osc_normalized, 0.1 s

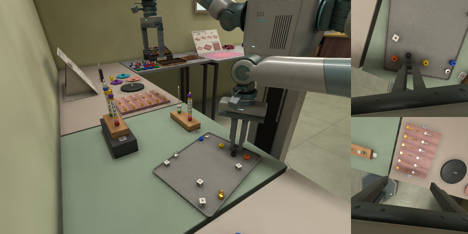R 459 -422 254, 0 0 -100, 0 -100 0, 128. L 523 149 18, 0 0 -100, 42 -91 0, 14. Base. Camera 970 408 400, -53 -70 -47, -78 62 -4

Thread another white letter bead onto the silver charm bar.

[0.000, 0.000, 0.000, 0.000, 0.000, 0.000, -1.00, -0.004, -0.004, 0.069, 0.000, 0.000, 0.000, 0.84, 0.000, 0.000, 0.000]
